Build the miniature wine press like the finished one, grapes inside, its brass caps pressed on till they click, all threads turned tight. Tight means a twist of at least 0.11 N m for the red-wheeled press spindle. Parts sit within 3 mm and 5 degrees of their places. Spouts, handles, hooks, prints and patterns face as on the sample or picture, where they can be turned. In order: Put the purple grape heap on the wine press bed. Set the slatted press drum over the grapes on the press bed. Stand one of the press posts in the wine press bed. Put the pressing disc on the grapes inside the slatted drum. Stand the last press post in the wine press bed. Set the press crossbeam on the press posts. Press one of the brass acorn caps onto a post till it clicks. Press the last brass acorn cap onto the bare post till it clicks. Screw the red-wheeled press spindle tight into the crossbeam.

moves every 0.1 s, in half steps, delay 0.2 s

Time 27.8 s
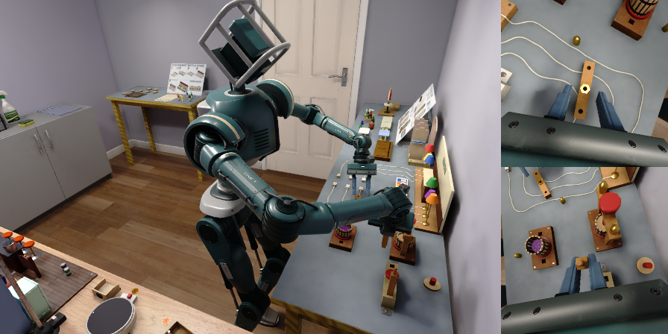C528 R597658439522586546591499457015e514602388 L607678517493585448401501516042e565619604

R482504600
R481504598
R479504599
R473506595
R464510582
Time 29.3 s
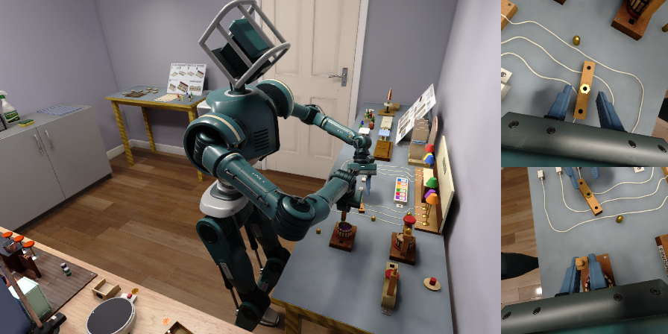C528 R578667480523585547591499458015e520608395 L606678517493585448401501516042e565619604

R514508482
R511514486
R504516494500502500500
R501516497
R499510498498500501500
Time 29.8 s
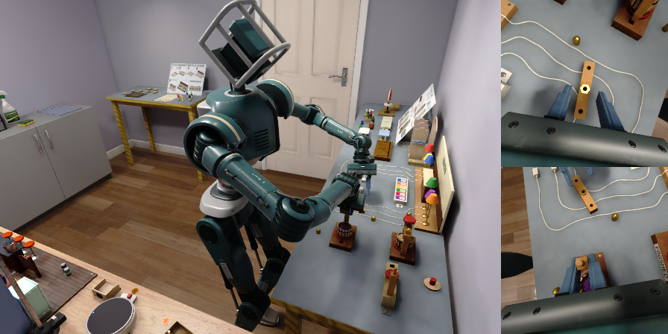C528 R580670477523585547591499458015e519608395 L607678517493585448401501516042e565619604

R500508500
R500508500498500501500
R498510496
R496512497
R496514495497500504500
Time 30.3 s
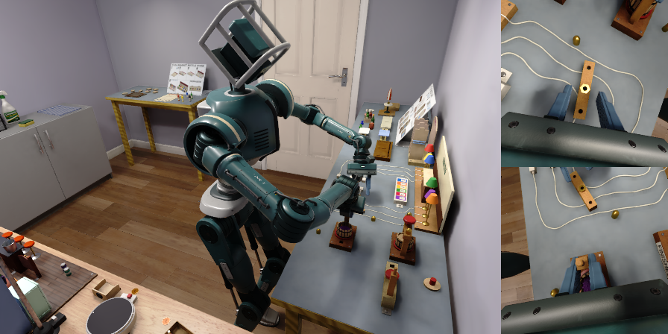C528 R580672477523586546590499457015e519609396 L606678517493585448401501516042e565619604

R496514495
R496514495
hold
hold
hold
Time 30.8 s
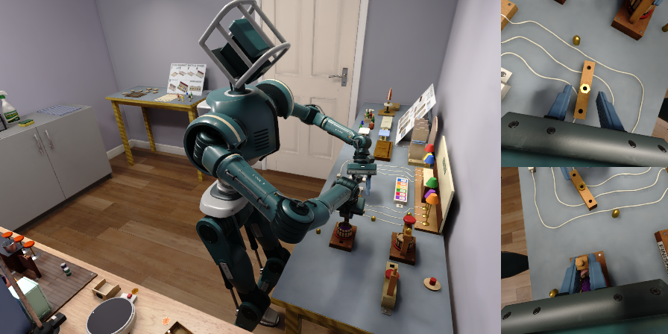C528 R580673477523585547590499457015e519610396 L606678517493585448401501516042e565619604

R496516495
R495522494
R495526494495500504500
R495526494
R493528495
R492534493
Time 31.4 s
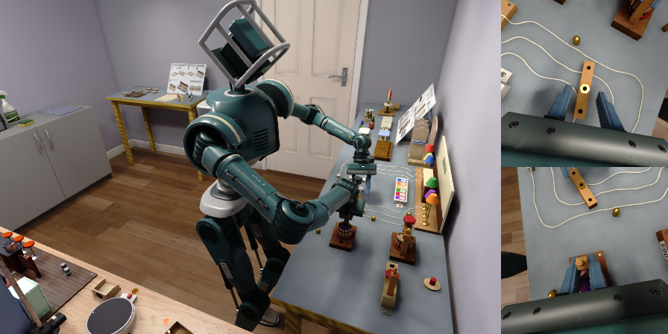C528 R580674477523585547590499457015e519611396 L606678517493585448401501516042e565619604

R492536493495502507500
R492538493
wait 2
R495530494495500504500
R496522495
R498514496497500504500
R499508498498500501500
R500504500
